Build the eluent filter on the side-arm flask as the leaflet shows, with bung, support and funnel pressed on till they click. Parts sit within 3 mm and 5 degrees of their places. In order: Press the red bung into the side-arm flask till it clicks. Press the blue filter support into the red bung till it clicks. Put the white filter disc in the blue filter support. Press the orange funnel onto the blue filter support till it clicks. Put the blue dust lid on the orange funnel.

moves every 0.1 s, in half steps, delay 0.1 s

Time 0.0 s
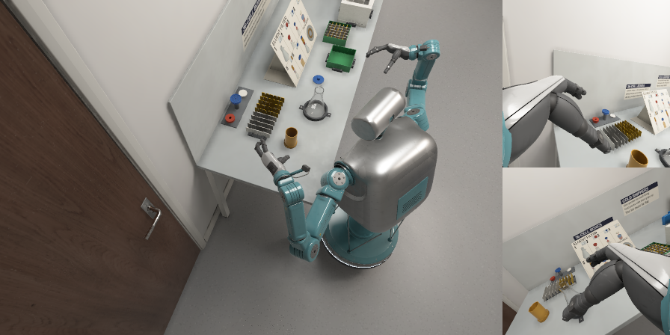C562 R629790526421538452447496585096t515488623i521606624m504606625e694845532 L511779410515556581585534460096t515512623i521394624m504394625e538824327

hold
R501496498e512494496 L501496498e506494496
R501484496e532478486 L503484497e517478487
R504468495502500501500e546460476 L504468495502500501500e524458481
R505454497e548446472 L504456495e522444480
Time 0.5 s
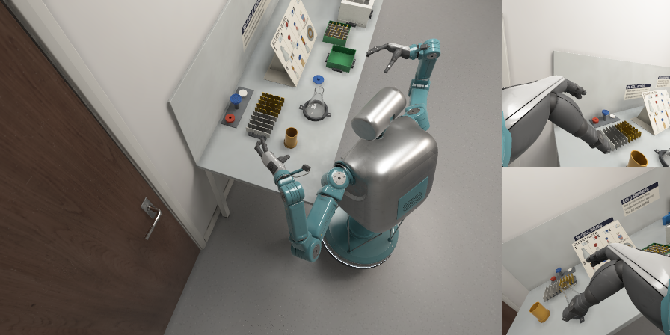C562 R630787526421538452447495585096t515488623i521606624m504606625e697843531 L511777410515556581585534460096t515512623i521394624m504394625e539822326

R503446499e544436475 L501448496e515436482
R500448500e537438479 L501448498e510438484
R500454500e528446480 L500454500e506444487
R500458500e521452482 L500458500e506448487
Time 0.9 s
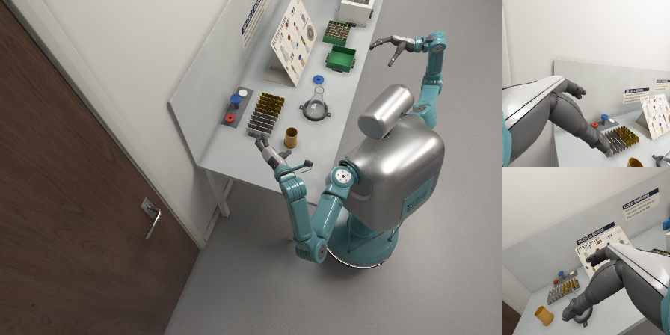C562 R630776525421538452447495584096t515488623i521606624m504606625e706830526 L511766409515556582585535460096t515512623i521394624m504394625e543810323

R500458500e518452483 L499458502e506448487
R500458500e518452483 L499458502e506448487
R499460502e517452482 L499460502e506448487
R499456502e518448483 L500456500e506446487
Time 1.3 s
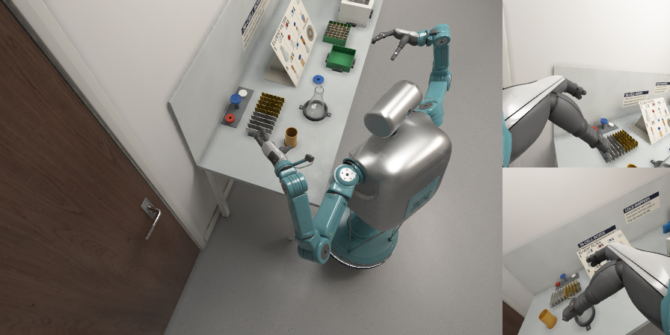C562 R630768525421538452447495584096t515488623i521606624m504606625e711820523 L511757409515556582585535460096t515512623i521394624m504394625e544799320

R499458502e518448485 L499456502e506446489
R499464502e515454486 L497462501e506452489
R497466501e513456486 L497466503e506454489
R497468503e514456484 L497468503e508452488
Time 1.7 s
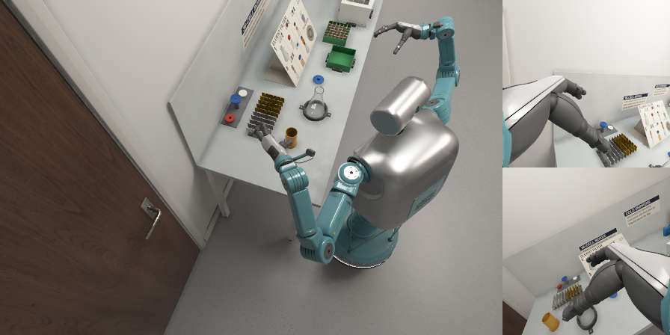C562 R630759526421538452447495585096t515488623i521606624m504606625e714809519 L511749409515556582585535460096t515512623i521394624m504394625e545788318

R499478504e517464482 L499478504498500499500e511456487
R499492504498500499500e515480488 L499492504e510474491
Re508492494
R497500501
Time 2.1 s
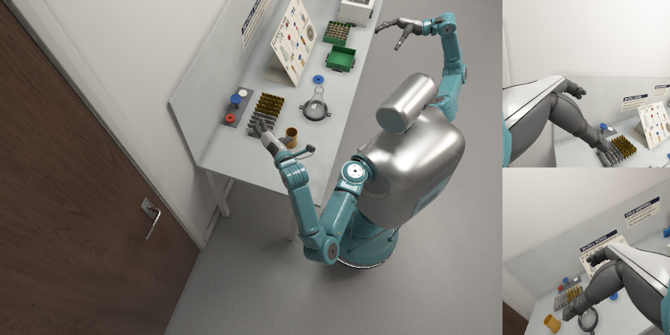C562 R630756526421538452447496584096t515488623i521606624m504606625e717802516 L511745410515557581585534460096t515512623i521394624m504394625e547779316

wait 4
Ri501500500
Ri502500500m501500500
Rm502500500
Rm502500500
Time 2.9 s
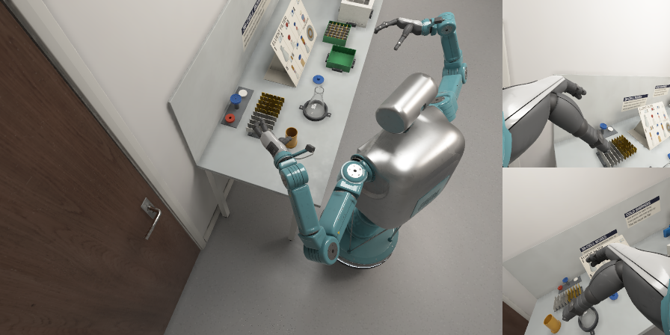C562 R629756526421538452447496585096t515488623i523605624m505606625e717802516 L511745410515556581585534460096t515512623i521394624m504394625e547779316

Ri501500500
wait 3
L513490481
L528480461
L541468440
L549464430
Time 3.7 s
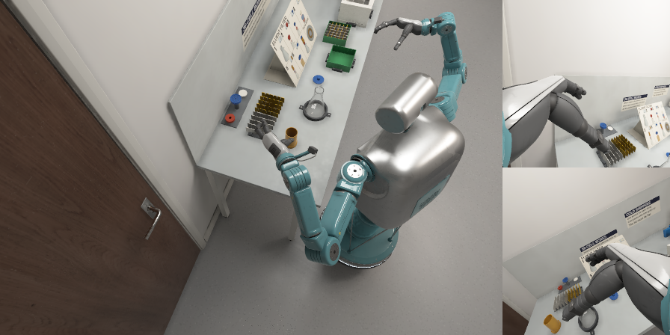C562 R629756526421538452447496585096t515488623i524605624m506606625e717802516 L513743406515556581585534460096t515512623i521394624m504394625e549780315

L555464424
L557466420
L549472430
L537480447
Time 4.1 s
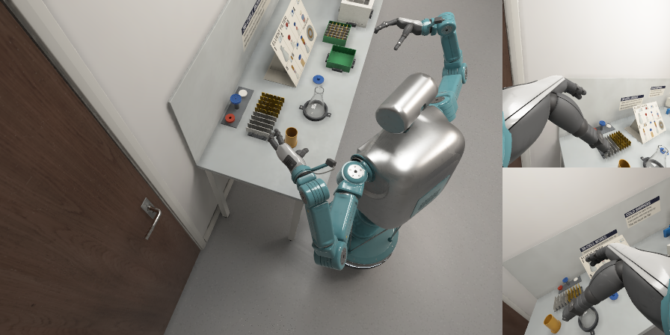C562 R629756526421538452447496585096t515488623i524605624m506606625e717802516 L524736391515556581585534460096t515512623i521394624m504394625e555782312

L525488464
L518492477
L511496487
L504498495
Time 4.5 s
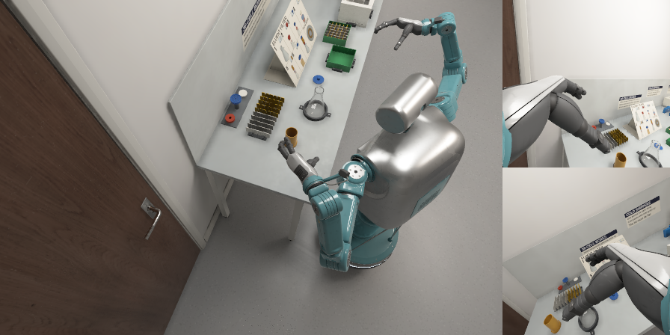C562 R629756526421538452447496585096t515488623i524605624m506606625e717802516 L531733382515556581585534460096t515512623i521394624m504394625e559782311

hold
hold
L500500500
B498503500
B494509501
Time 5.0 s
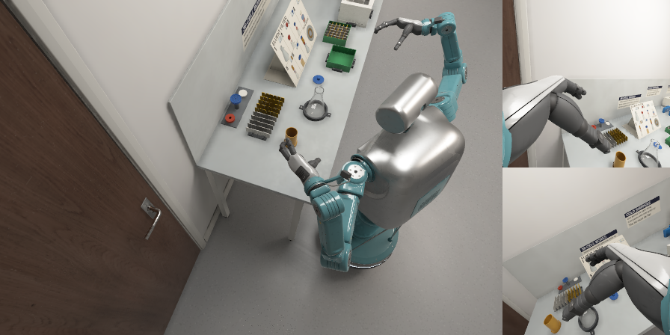C562 R629756526421538452447496585096t515488623i524605624m506606625e717802516 L531732382515556581585534460096t515512623i521394624m504394625e559782311

B490517502
B486523502
B482529502
B479535503
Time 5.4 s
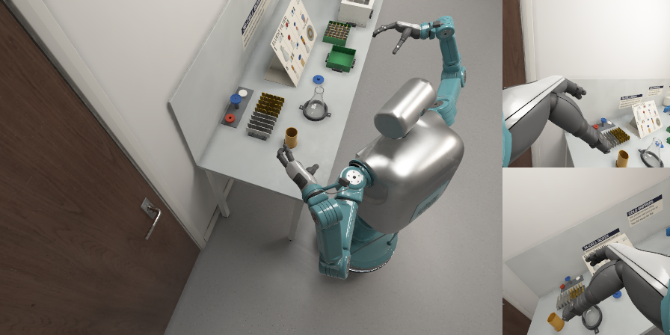C562 R626756519421538452446496584096t515488623i524605624m506606625e714802510 L528732374515557581585534460096t515512623i521394624m504394625e556782303

B476540504
B473545504
B470549504
B467552505
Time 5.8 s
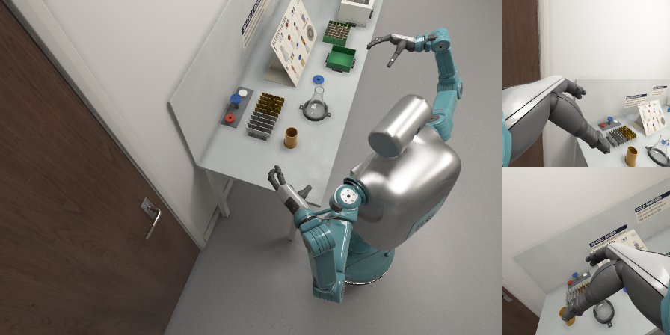C562 R617756501421538451445496584096t515488623i524605624m506606625e705802492 L521732355514557581586534461096t515512623i521394624m504394625e550782284

B465555505
B464558505
B464560506
B463560506
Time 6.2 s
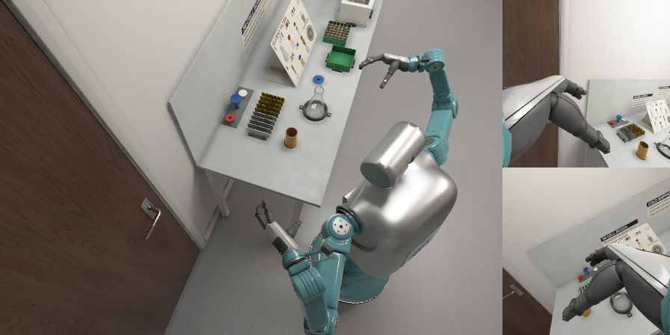C562 R605756474422538450444496583096t515488623i524605624m506606625e693802466 L511732326513557581586534463096t515512623i521394624m504394625e541782256

B463560506
B464559505
B465558505
B465556505
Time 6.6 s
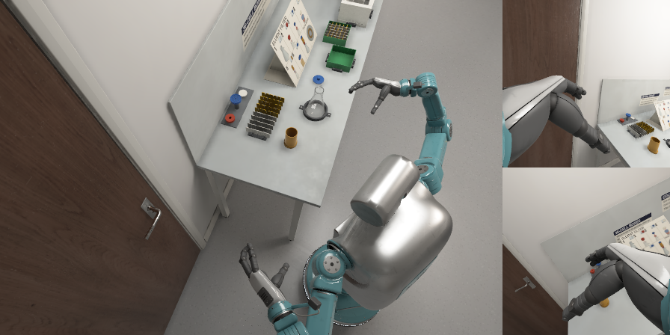C562 R592756444423538448443496582096t515488623i524605624m506606625e680802439 L501732295511556582587534464096t515512623i521394624m504394625e532782226

B467553505
B470549505
B472545504
B475541503
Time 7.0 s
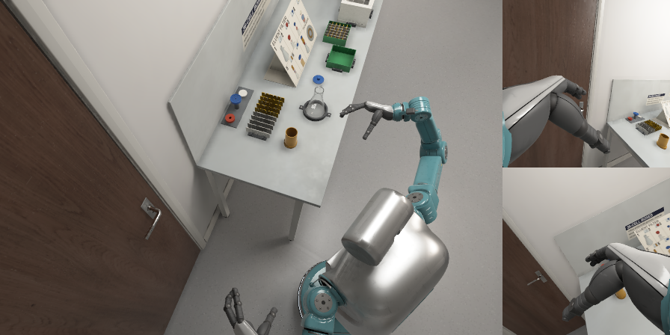C562 R581755418424538447442495581096t515488623i524605624m506606625e669802413 L492732267510556582587534465096t515512623i521394624m504394625e524782198

B478536503
B482529503
B486523502
B490517502
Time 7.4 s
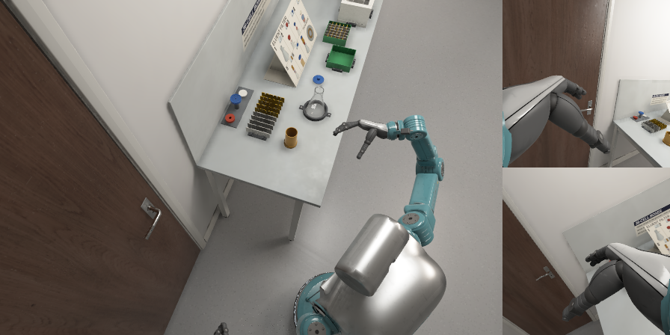C562 R573755399424538447441496580096t515488623i524605624m506606625e662802396 L486733248509556582588534466096t515512623i521394624m504394625e519782180

B494511501
hold
B504501500
B512501501
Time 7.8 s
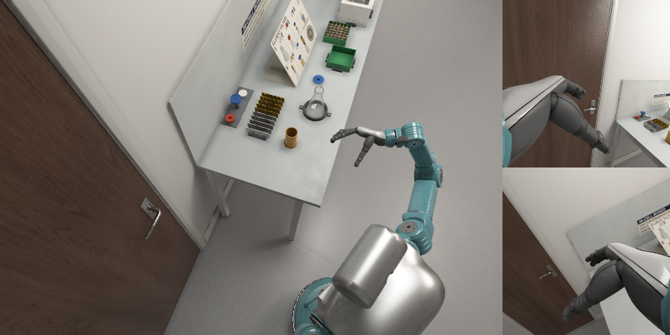C562 R571755394425538446441496580096t515488623i524605624m506606625e660802391 L484733242509556582588534467096t515512623i521394624m504394625e517782174

B521503502
B529505503
B537506504
B545507505
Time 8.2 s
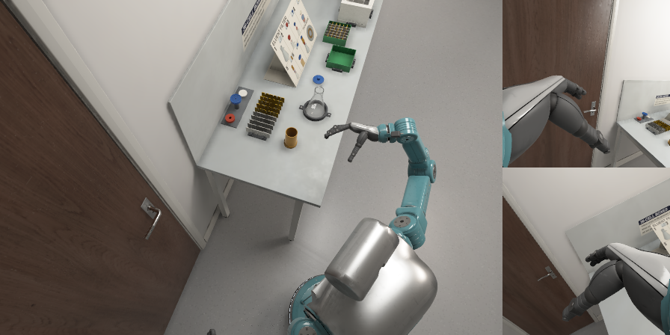C562 R565755399425538446440496580096t515488623i524605624m506606625e653802397 L478732248509556582588534467096t515512623i521394624m504394625e512782179

B551508505
B556509506
B560510506
B564511506
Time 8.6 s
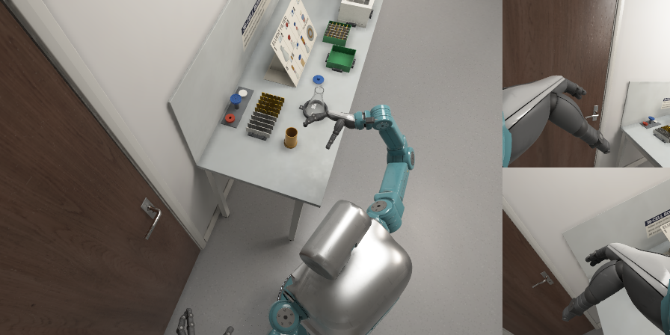C562 R546756413426538445439496579096t515488623i524605624m506606625e634802412 L462732260507556582588534469096t515512623i521394624m504394625e496782192

B567511507
B568510507
B568510507
B568511507
